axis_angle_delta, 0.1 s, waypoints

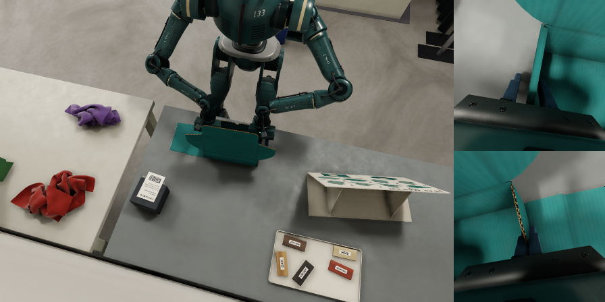R 480 -65 21, 46 4 -89, 7 -100 -1, 3. L 453 180 26, 46 13 -88, 6 -99 -12, 35. Base. Camera 1060 205 1289, -40 -12 -91, -26 96 -1

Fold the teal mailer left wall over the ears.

right position: 0.0 -0.4 -1.0; rotation: -0.16 -0.96 -0.24 0.5; gripper: 0.0
left position: 0.3 -0.2 0.3; rotation: -0.94 -0.32 0.06 7.2; gripper: 2.3
base: 0.1 0.0 0.0
